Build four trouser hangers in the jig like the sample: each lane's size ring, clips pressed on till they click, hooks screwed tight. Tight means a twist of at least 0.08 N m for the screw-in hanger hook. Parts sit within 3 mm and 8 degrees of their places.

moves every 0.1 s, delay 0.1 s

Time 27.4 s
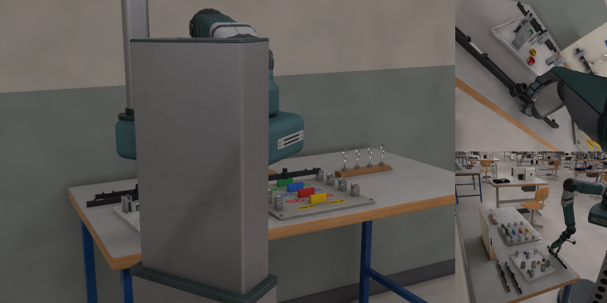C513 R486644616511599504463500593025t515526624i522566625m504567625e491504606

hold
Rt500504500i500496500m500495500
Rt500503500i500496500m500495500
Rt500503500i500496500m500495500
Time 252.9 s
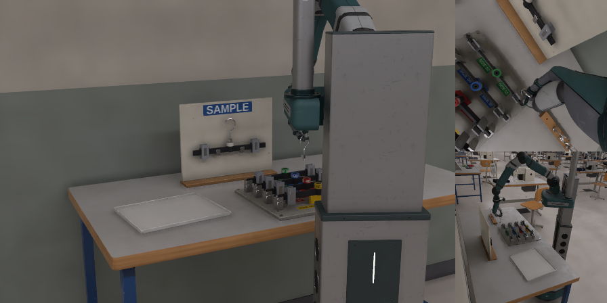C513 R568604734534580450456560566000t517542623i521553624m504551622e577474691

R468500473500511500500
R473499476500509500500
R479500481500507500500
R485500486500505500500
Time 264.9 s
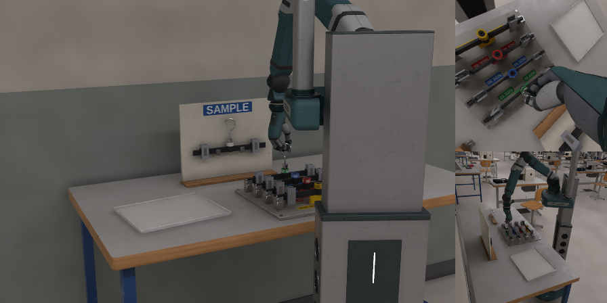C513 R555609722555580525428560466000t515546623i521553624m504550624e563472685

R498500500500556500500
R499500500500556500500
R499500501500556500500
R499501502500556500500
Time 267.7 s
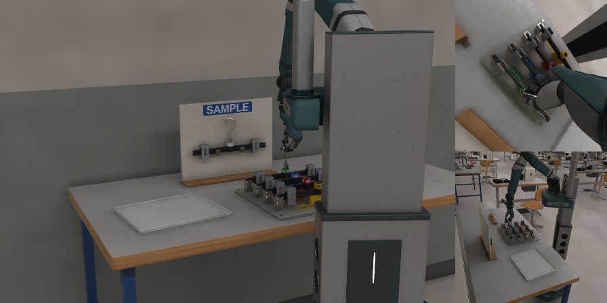C513 R552610724463580548548560437000t516546622i522555625m505551624e567469684

R502498500500480500500t499476502i500515500m499517501
R501499500500481500500i500516501m500515501
R500499500500482500500i499508500
R501496501500476500500t500497500i499503500
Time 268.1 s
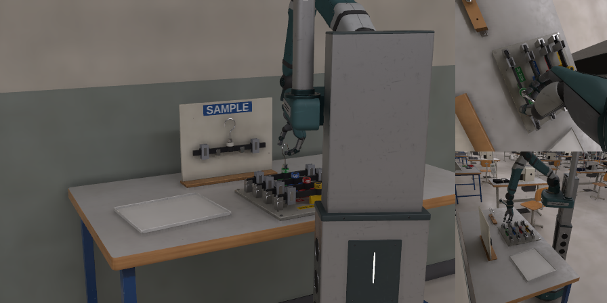C513 R552609723451580535565560453034t515523624i522572625m504571625e569468684

R504491501500466500500
R507486502500457500500
R508481504500451500500
R506483506500447500500
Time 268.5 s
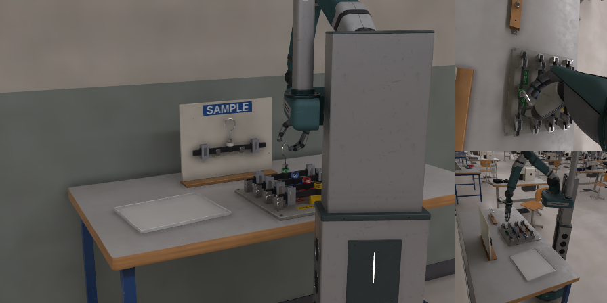C513 R554603723440580501580560499035t515522624i521572625m504572626e574464682

R500488508500445500500
R496494508500444500500
R493498507500443500500
R492500505500443500500
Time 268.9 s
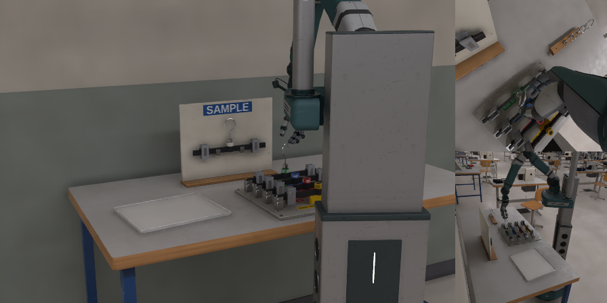C513 R554600724459580456554560559035t515522624i521572625m504572626e575465683

R491500503500443500500
R491500501500444500500
R491500499500444500500
R492500496500444500500
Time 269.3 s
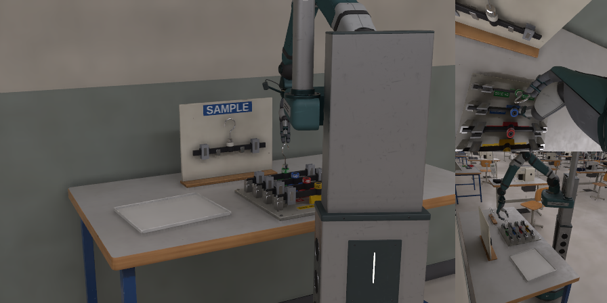C513 R552600724507580440491560579035t515522624i521572625m504572626e571469685

R492500495500443500500
R493500494500443500500
R495500493500444500500
R497499491500444500500
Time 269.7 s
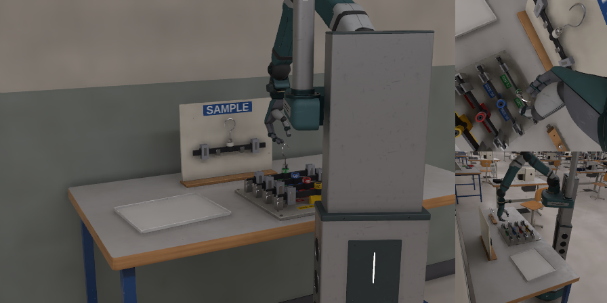C513 R550600723550580466434560545035t515522624i521572625m504572626e566469683

R499499490500444500500
R501500490500444500500
R502501491500444500500
R504500492500443500500
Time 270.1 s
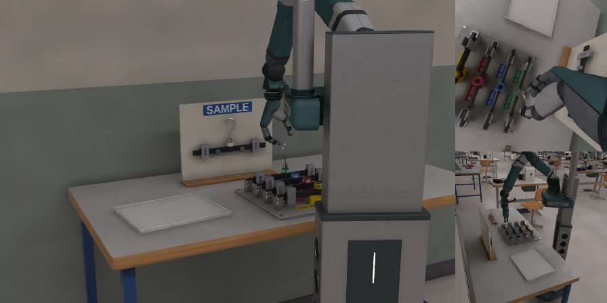C513 R551600720558580515422560481035t515522624i521572625m504572626e563466680

R506500493500443500500
R508500494500444500500
R508502495499444500500
R510506497499443500500
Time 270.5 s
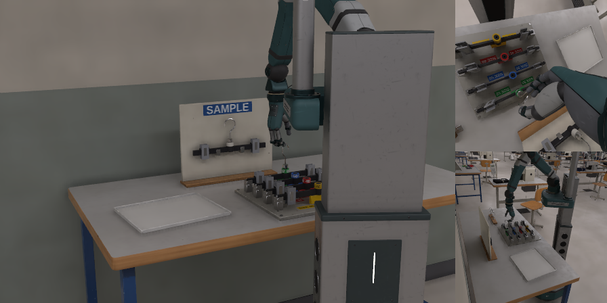C513 R552601719527580554464560429035t515522624i521572625m504572626e564463677

R511511499500444500500
R509513500500454500500
R506510502500470500500
R503506502500485500500
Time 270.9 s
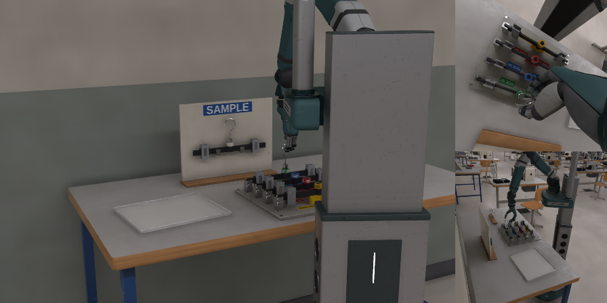C513 R555605719488580559516560422035t515522624i521572625m504572626e566464680

R501502501500495500500
R500500500500499500500
R500500500
hold
R499502503t500506500i500496500m500495500
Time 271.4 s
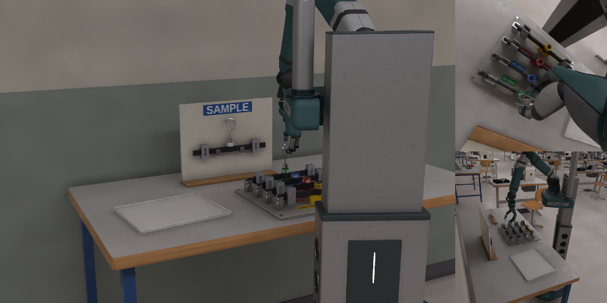C513 R555606720485580558520560423035t515522624i521572625m504572626e566465680

R498505507
R497507510t500505500i500496500m500494500
R497505511500501500500t500504500i500496500m500494500
R497503509t500504500i500496500m500494500
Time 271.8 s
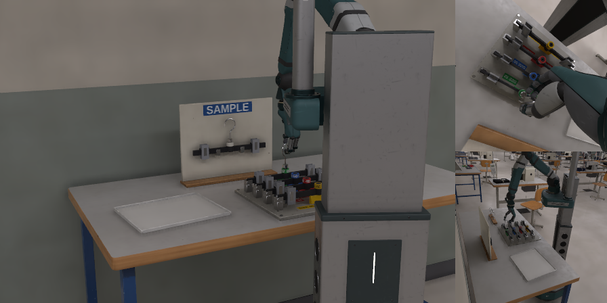C513 R554608723485580558520560422024t515528624i521568625m504566626e566468682

R498502506t500504500i500496500m500494500
R499502502t500504500i500496500m500494500
R500502501t500504500i500496500m500494500
R500501499t500504500i500496500m500494499
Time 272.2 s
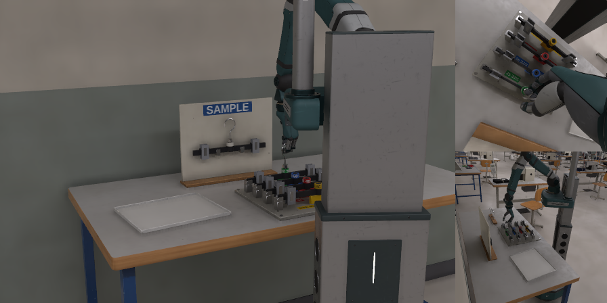C513 R553609725486580558519560422013t515532624i521563625m504558626e565469683

R500501498t500504500i500495500m500494499
R499501497500502500500t500504500i500495500m500495500
R499501497500508500500t500505500i500495500
R499501497500522500500t500505500i500495500
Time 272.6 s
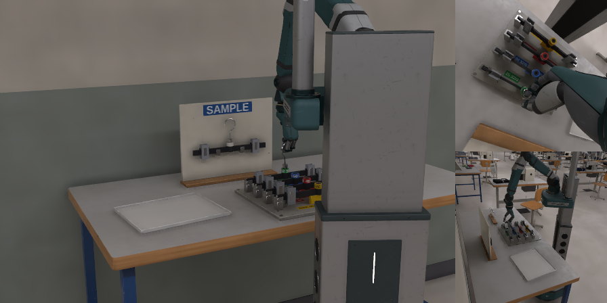C513 R553610724487580559517560422002t515537625i521557625m504551625e565469683

R499500498500540500500t500499500i500495500
R499500499500551500500t500503499i500498499m500498499
R499500499500555500500t501510496i500495497m500496498
R499500500500556500500t502518493i499491496m500495497
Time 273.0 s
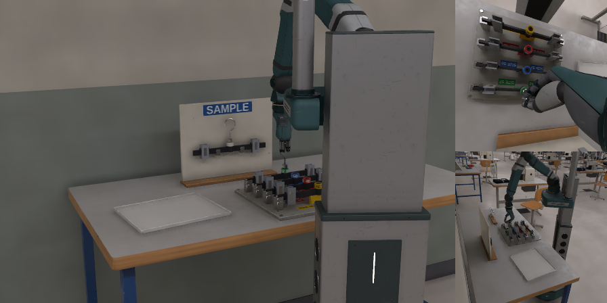C513 R554610723524580555469560427000t515539624i521553625m504550625e563471683

R499500500500555500500t502520492i499489495m500494497
R499500500500556500500t502517493
R499500500500556500500
R499500500500555500500i499489495
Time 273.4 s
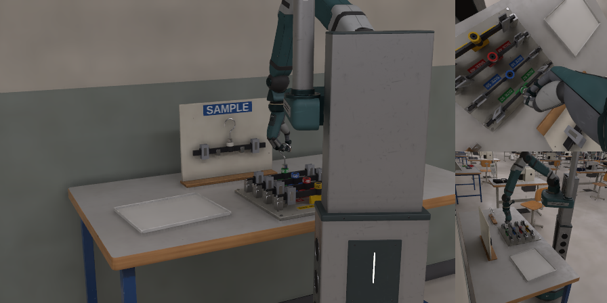C513 R555610722557580519424560474000t515544623i521552624m504548624e563473685

R499500501500556500500
R499500501500556500500
R499500501500556500500
R500500502501555500500
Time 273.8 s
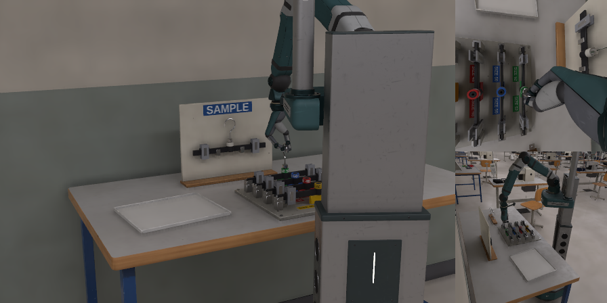C513 R554610720553580470431561539000t515544623i520552624m504548624e565474687

R500500502501555500500
R501500501500556500500t503516493
R501500501500556500500
R501500502500555500500
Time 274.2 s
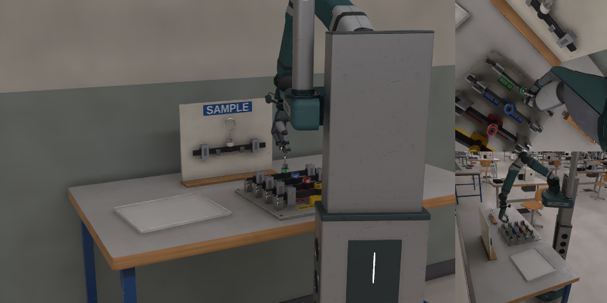C513 R552610720513580441483561578000t515544623i520552624m504547624e569473688

R502501501500555500500
R503501501500556500500
R503500501500556500500
R502500500500556500500
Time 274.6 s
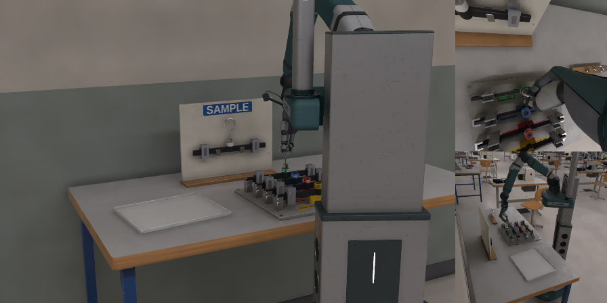C513 R551610721465580451547560565000t515544623i520552624m504547624e571471687

R502501500500556500500
R502501499500556500500
R502500499500555500500
R502500499500555500500
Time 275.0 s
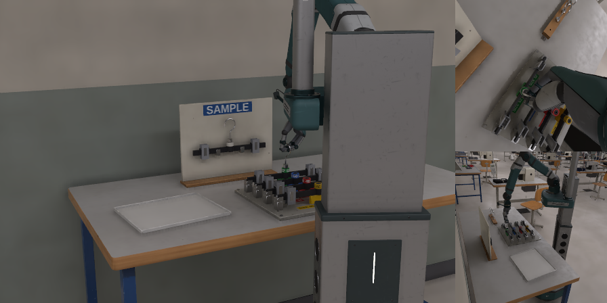C513 R550610722440580494579560509000t515544623i520552624m504547624e570470686

R502500499500556500500
R501500499500556500500
R501500498499556500500
R501500499499543500500
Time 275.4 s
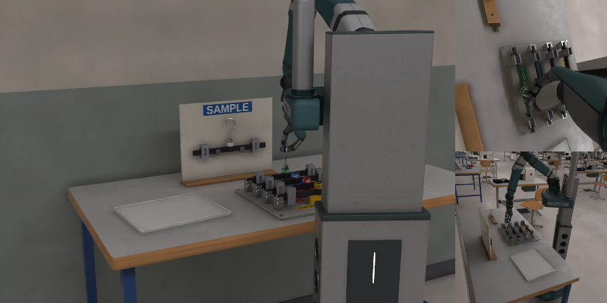C513 R552610723455580541559560447000t515544623i520552624m504547624e567469684

R500500500500521500500
Rt502510496i501493497m501498499
Rt501505499i501496499m501500500
hold
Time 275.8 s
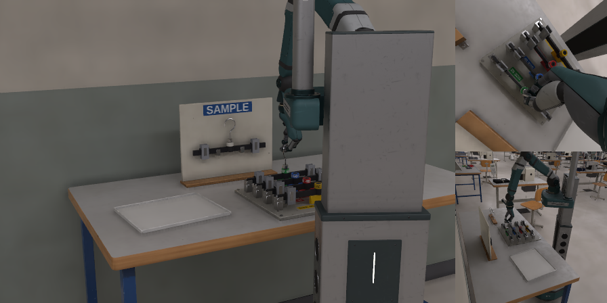C513 R552610724469580552541560432000t515544623i521552624m504548624e566469684

R500500500500498500500t501505498
R501500499500491500500t501500499i500501499m500504500
R502500499500483500500t500488501i500511501m499512501
R503500499500480500500t500480501i501517501m500517501
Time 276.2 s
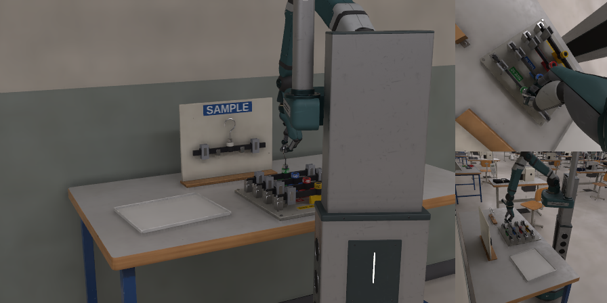C513 R552610723464580548548560436000t516543623i521554625m504551625e567469684

R502499500500480500500t500481501i500516500m500518500
R501499501500481500500i500509500m500513500
R500498501500481500500m500507500
R502494501500472500500
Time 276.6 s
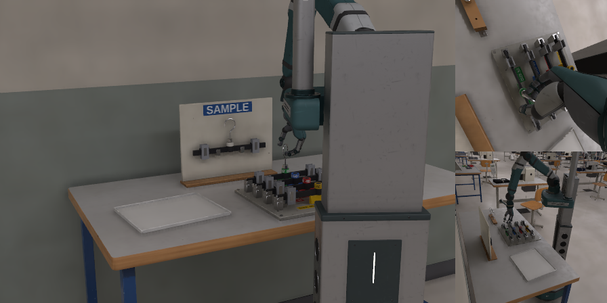C513 R552610723451580535565560453033t515523624i522571625m504571625e569468684

R504488501500462500500
R507483503500454500500
R507481506500449500500
R504485507500446500500
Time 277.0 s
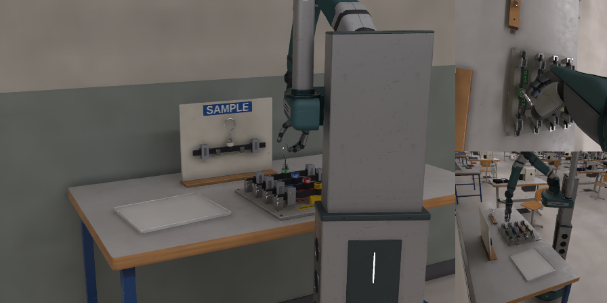C513 R554604723440580502580560498035t515522624i522572626m504572625e574464682

R499491508500444500500
R495496507500443500500
R492499506500444500500
R491500504500444500500
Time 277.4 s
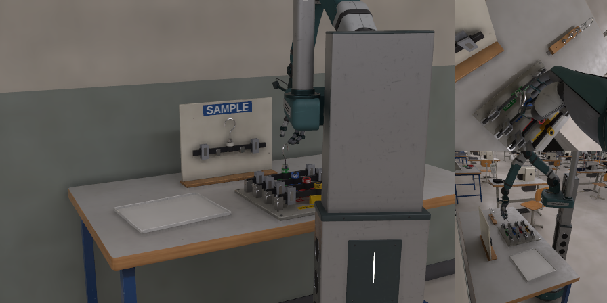C513 R554601724459580456555560558035t515522624i522572626m504572625e574466684

R491500502500443500500
R491500500500443500500
R491500498500444500500
R492500496500444500500
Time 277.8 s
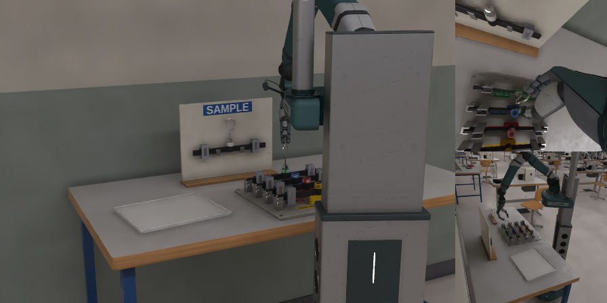C513 R552601724506580440492560579035t515522624i522572626m504572625e570469685

R493499495500444500500
R494499493500444500500
R495500492500443500500
R497500491500444500500
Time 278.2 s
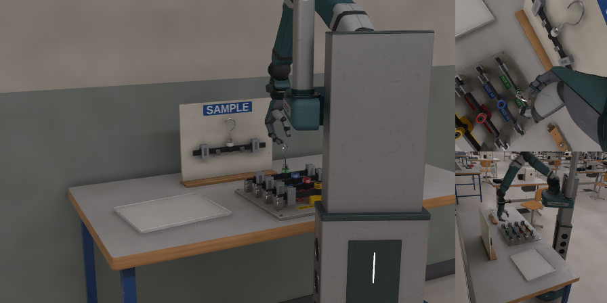C513 R550600722549580465435560546035t515522624i522572626m504572625e565469683

R499500491500444500500
R502500491500444500500
R504500491500444500500
R505500492500443500500
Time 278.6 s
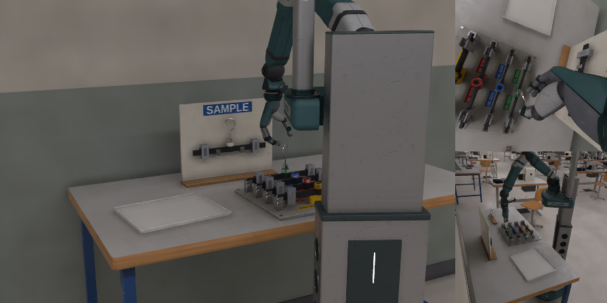C513 R551601720559580514422560482035t515522624i522572626m504572625e563466679

R506500493500443500500
R508501494500444500500
R509503495499444500500
R511508497499443500500
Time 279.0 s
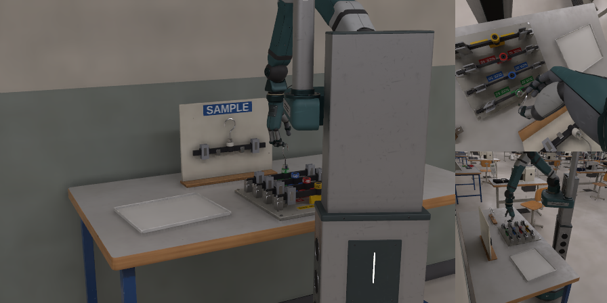C513 R552601719528580553462560430035t515522624i522572626m504572625e564463677

R511513500500446500500
R508512501500460500500
R504508502500477500500
R502505502500490500500
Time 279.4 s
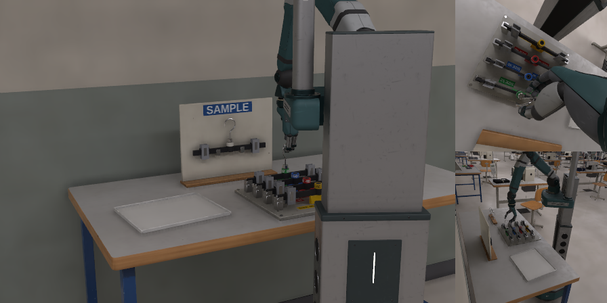C513 R554606719488580559515560422035t515522624i522572626m504572625e566465680

R501502501500497500500
hold
hold
R499502504t500505500i500494500m500495500
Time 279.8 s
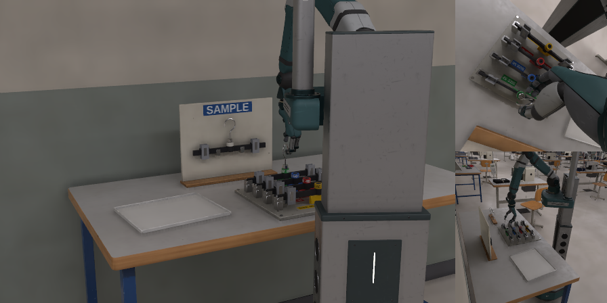C513 R555606720485580558520560423035t515522624i522572626m504572625e566465680

R498505509
R497506511500501500500t500505500i500494500m500495500
R497505511t500504500i500494500m500495500
R498503508t499504500i500494500m500495500
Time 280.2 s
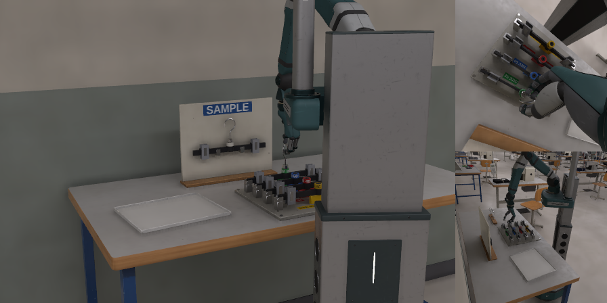C513 R554608723486580558519560422024t516527624i522565626m504567625e566468683

R499502504t499504500i500494500m500495500
R499501501t500504500i500494500m500495500
R499501499t500504500i500494500m500495500
R499501498t500504500i500493500m500495500
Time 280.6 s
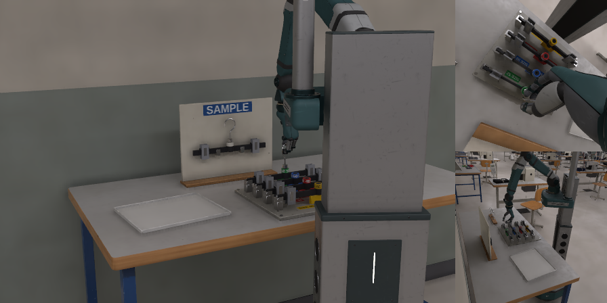C513 R553609725486580558519560422012t515532624i522557626m504560625e565469683

R500501498t500504500i499494499m500495500
R500501497500505500500t500505500m500494500
R499501497500514500500t500499500m500494500
R499501498500530500500t501505499i500497499m500499499
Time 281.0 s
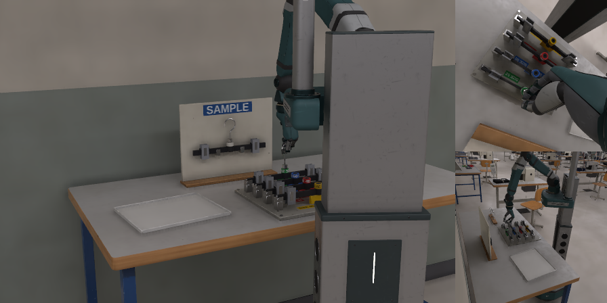C513 R553610724489580559515560422003t515535625i521551625m504554626e565469683

R499500499500545500500t502513496i500492497m500499498
R498500499500551500500t502519493i499489495m500497497
R499500499500553500500t502519492i498487494m500495497
R499500500500554500500t501510496i499490496m500497499
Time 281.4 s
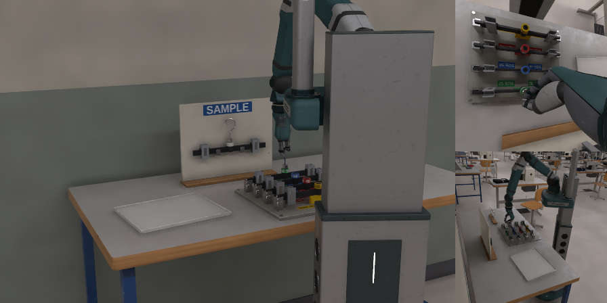C513 R554610723528580553463560429000t515540623i521550625m504552624e563471683

R499500500500553500500t503510497
R499500500500553500500t504512496i501489496
R499500500500553500500t503514495i499488495m500497499
R499501500500553500500t503515494i498487494
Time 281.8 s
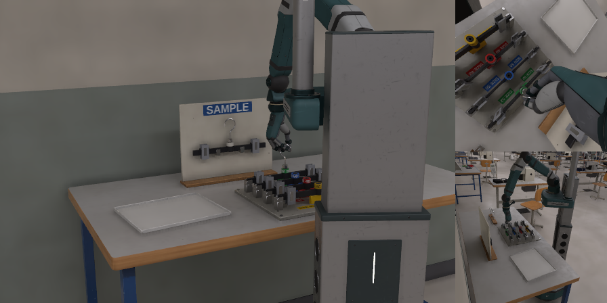C513 R555610722558580517423560477000t514542623i521549625m504550624e563473685

R499501501500553500500t503515494i498487494m500496498
R499500501500554500500
R500501501500554500500t505516494
R500501502501553500500
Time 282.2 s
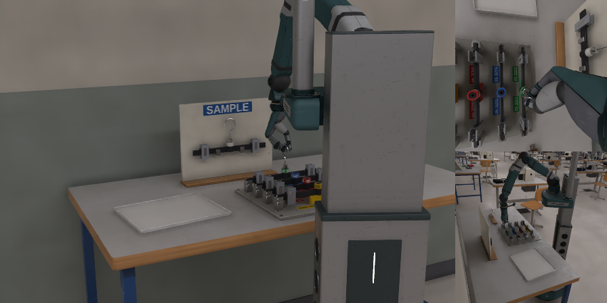C513 R554610720552580470431561540000t512542623i517549625m504550623e565474687

R500501502501553500500
R500501501500553500500i502487494
R501501501500551500500
R502500501500543500500
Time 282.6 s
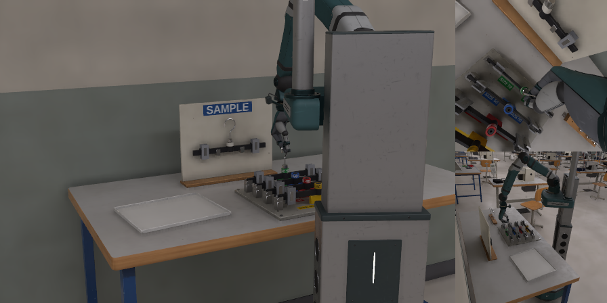C513 R552611720515580442480560577000t512541623i517549625m504549623e569474688

R502500501500534500500i502486494
R502501501500526500500t505517493
R502501500500519500500
R500500500500510500500i496488495
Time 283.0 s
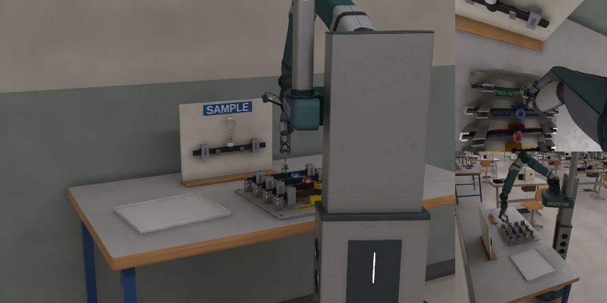C513 R552611720487580441517560578000t514541623i523546624m505547622e570473688

Rm499500500
Rt503518493m499499500
hold
Ri498488494m500497499
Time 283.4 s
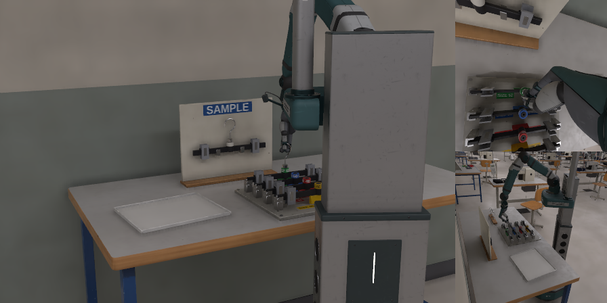C513 R551611720485580442520560577000t513541623i521546624m505548623e570473688

hold
R501500500500494500500t504513494i499492496m500500499
R500501501500482500500t503499499i500506500m499510501
R500501502499476500500t502483501i501523502m499519502
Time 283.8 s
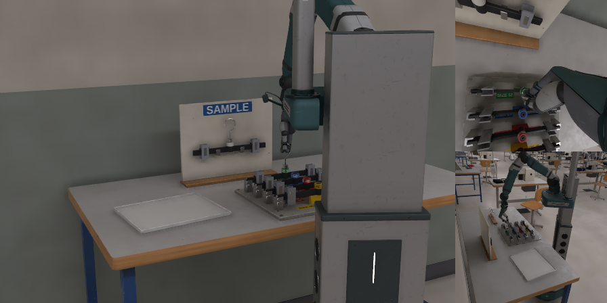C513 R551611720489580441514560579000t513542623i522548625m505549623e570474688

R500500502499477500500t501479502i500523501m499523503
R500500502500480500500i499518501m499524504
R501501502500483500500m499524504
R501500502499485500500i499503499m499519502
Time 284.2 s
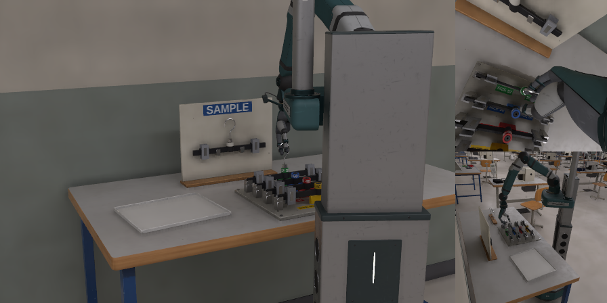C513 R552610720509580441488560579030t515522624i521571626m505564623e568474688

R500496501500487500500m499516503
R501492501500489500500m499515503
R500488503500492500500m499514503
R500479504500496500500
